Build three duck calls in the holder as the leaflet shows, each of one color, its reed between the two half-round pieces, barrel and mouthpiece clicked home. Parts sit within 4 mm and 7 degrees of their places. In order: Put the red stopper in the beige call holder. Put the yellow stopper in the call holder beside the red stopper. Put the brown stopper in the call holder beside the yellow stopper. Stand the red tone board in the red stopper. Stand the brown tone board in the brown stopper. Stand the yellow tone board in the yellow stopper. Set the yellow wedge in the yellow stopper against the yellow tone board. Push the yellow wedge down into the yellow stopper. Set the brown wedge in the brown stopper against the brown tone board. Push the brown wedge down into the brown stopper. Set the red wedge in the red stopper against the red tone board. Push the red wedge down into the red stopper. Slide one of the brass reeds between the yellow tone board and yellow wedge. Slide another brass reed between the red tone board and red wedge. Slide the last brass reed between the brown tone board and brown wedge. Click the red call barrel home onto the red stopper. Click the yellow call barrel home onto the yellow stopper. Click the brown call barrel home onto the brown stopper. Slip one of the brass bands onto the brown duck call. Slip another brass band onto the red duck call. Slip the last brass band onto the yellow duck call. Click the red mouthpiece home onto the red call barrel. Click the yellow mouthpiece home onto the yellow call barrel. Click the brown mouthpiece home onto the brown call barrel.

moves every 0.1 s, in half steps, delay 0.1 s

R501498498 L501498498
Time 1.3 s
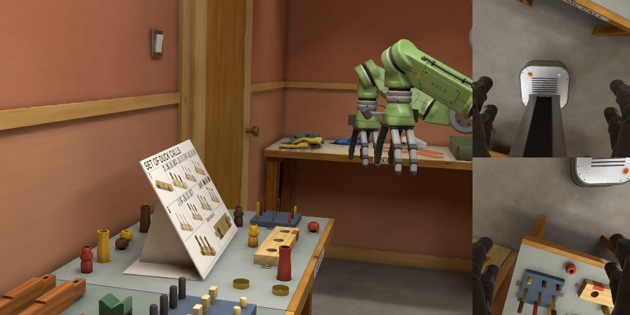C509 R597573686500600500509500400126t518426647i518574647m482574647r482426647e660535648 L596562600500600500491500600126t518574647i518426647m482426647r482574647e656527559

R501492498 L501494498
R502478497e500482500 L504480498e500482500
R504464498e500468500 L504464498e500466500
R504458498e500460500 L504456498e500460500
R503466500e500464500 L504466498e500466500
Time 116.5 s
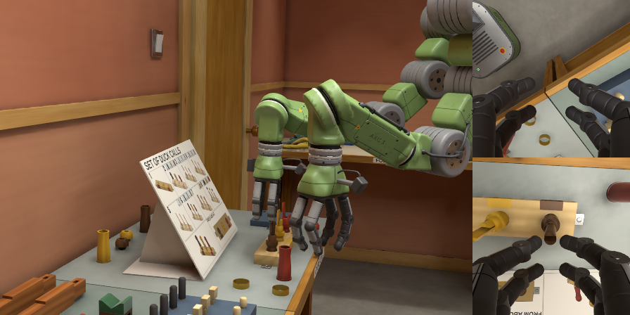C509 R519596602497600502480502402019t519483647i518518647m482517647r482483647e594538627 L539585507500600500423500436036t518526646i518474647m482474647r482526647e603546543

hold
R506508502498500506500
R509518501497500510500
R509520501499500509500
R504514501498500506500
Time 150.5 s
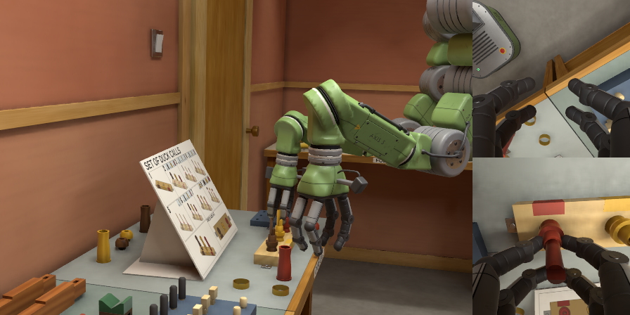C509 R531609646489599501473498404015t519486646i518517647m482505642r482495642e615550645 L539585507500600500423500436036t518526646i518474647m482474647r482526647e603546543

Rt500514494i500475489m500490495r500510495
Rt500513495i500477490m500491496r500509496
Rt500512495i500479490m500493496r500507496
R502500501501498498500t500511496i500480492m500494498r500506498
R503500502500492500500i500481492m500495498r500505498
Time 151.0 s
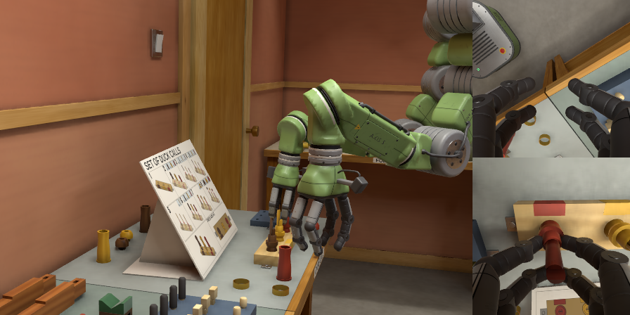C509 R531609646487599501475498403015t519486646i518517647m482506642r482494643e617551645 L539585507500600500423500436036t518526646i518474647m482474647r482526647e603546543

R503500502500488500500t499510496
R503500502500490500500i500482493m500495498r500504498
Rt499509496i500483493m500496498r500503498
Rt500508497i500484494m500497499
Rm500498499r500502499
Rt500506498i500488495
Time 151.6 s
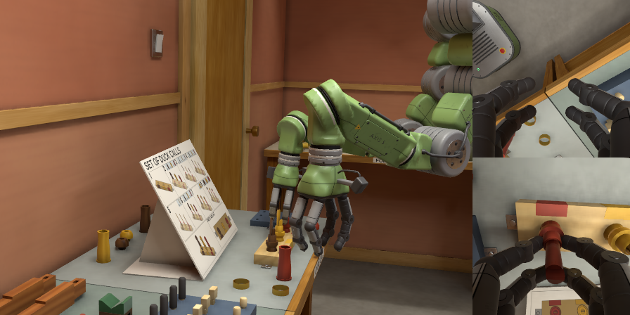C509 R531609645487599500482498402016t519485646i518517647m482507643r482493643e617550645 L539585507500600500423500436036t518526646i518474647m482474647r482526647e603546543

Rt500502500i500496499m500499500r500501500
Rt500499500i500501500m500501500r500499500
Rt500499500i500501500r500499500
Rt500498500i500501500m500502500r500498500
Rt500497500i500502500m500503500r500497500
Rt500496500i500503500m500504500r500496500
Rr500497500
Ri500501499m500505501r500495501
Ri500499499m500507502r500493502
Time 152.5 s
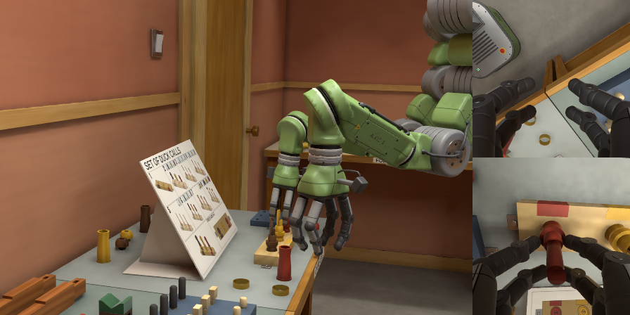C509 R532609646487599500482498402025t519481647i518522647m482511643r482489643e617551645 L539585507500600500423500436036t518526646i518474647m482474647r482526647e603546543

R502496501500502500500m500507503r500493503
R502482501500506497500m500506502r500494502
R500466500501510496500
R498460499500514493500t500499500m500502501
R501466498500518490500
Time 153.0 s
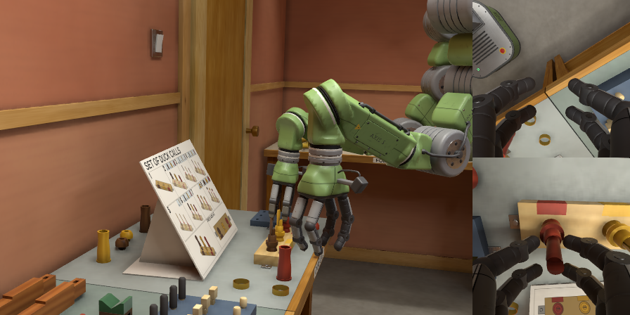C509 R531605646489599501478498402025t519480647i518521646m482519646r482481646e615550645 L539585507500600500423500436036t518526646i518474647m482474647r482526647e603546543

R501478498499512492500
hold
hold
hold
R503500502501498498500t500505500i500495500m500495500r500504501
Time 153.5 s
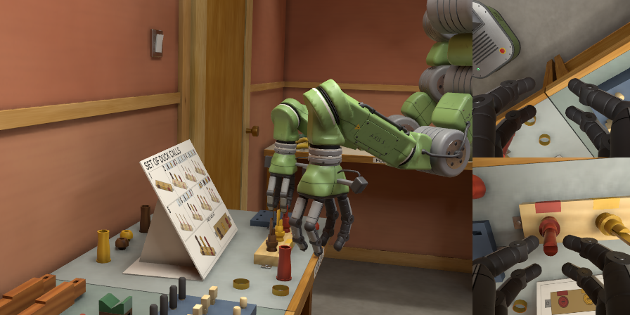C509 R531601645494600501470499405026t519479647i518521646m482520647r482480646e612548645 L539585507500600500423500436036t518526646i518474647m482474647r482526647e603546543

R503500502500496497500i500490500r500509501
Rt500505500i500495500m500495500r500504500
Rt500505500i500495500m500494500r500506500
Rt500505500i500499500
Rt500502499i500494498m500495498r500506498
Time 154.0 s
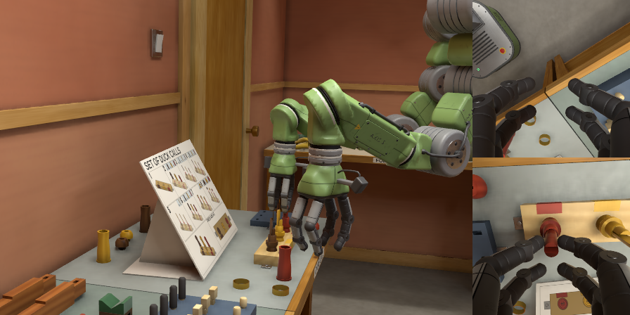C509 R532601645496600501472500404013t519486647i518515647m482514647r482487647e611548645 L539585507500600500423500436036t518526646i518474647m482474647r482526647e603546543

Rt500505497i500489496m500492496r500510496
Rt500506497i500487495m500491496r500511495
R503498500501506498500t500508497i500487495m500492496r500509496
R503498502502512497500r500507497
R503498502502514494500m500494497
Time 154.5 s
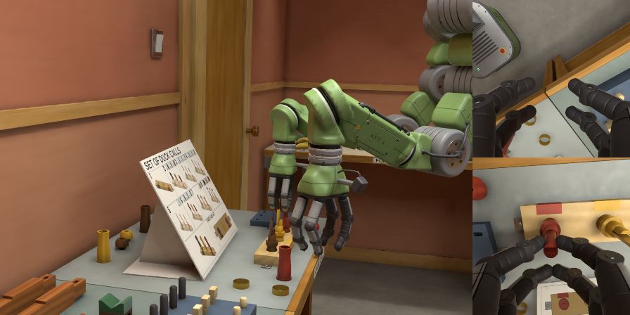C509 R532601645497600502469500405009t519487646i518512646m482507644r482495644e611548645 L539585507500600500423500436036t518526646i518474647m482474647r482526647e603546543

R503498502500514493500t500508497m500494498
R502498501499510492500
R502498501498504493500t500509496i500488495
R502498501498500496500m500493497r500507497
Ri500487495
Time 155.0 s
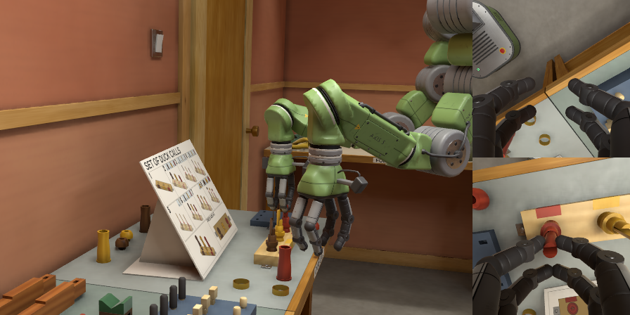C509 R532601646502600502461502408009t519487646i518512646m482507644r482495644e607546645 L539585507500600500423500436036t518526646i518474647m482474647r482526647e603546543

Rr500508497
Rt500509496m500492496
Rt500512495i500483493m500489495r500511495
Rt500518492i500474487m500480490r500519489
R502498501t500519490i500473485m500479488r500521487
R502498501500506497500t500519490i500473485m500479488r500521487
R502496504499514494500t500518491i500474486m500480489r500520488
